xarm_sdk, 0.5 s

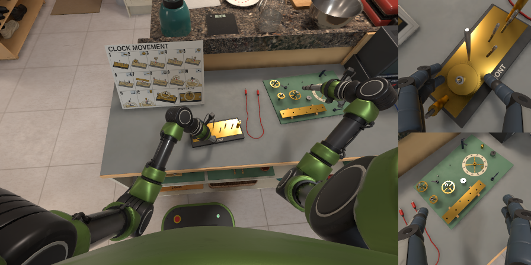R 534 -539 202, 45 -31 -84, -57 -82 0, 126, tips 0 -75 146, 12 74 147, -12 74 147. L 488 -71 41, 41 -29 -87, -74 -66 -13, 71, tips 0 43 145, 12 -47 146, -12 -42 147. Base. Camera 96 -6 822, 44 -3 -90, -7 -100 0
right.set_servo_cartesian([533.7, -539.2, 202.2, -179.8, -33.1, -34.9])
right.set_gripper_position(850)
right.move_thumb(0.0, -74.9, 145.6)
right.move_index(11.5, 73.7, 146.7)
right.move_middle(-11.5, 73.7, 146.7)
left.set_servo_cartesian([487.7, -70.6, 40.5, -171.5, -28.8, -52.8])
left.set_gripper_position(476)
left.move_thumb(0.0, 42.9, 145.2)
left.move_index(11.5, -47.4, 146.5)
left.move_middle(-11.5, -42.2, 146.9)
base.move(0.0, 0.0, 0.0)

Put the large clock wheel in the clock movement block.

right.set_servo_cartesian([533.7, -539.4, 202.2, -179.9, -33.2, -34.9])
right.move_thumb(0.0, -74.8, 145.6)
right.move_index(11.5, 73.6, 146.8)
right.move_middle(-11.5, 73.6, 146.8)
left.set_servo_cartesian([487.5, -70.3, 95.3, -171.4, -28.8, -52.8])
left.set_gripper_position(448)
left.move_thumb(0.0, 42.4, 145.1)
left.move_index(11.5, -41.0, 146.5)
left.move_middle(-11.5, -41.3, 146.5)
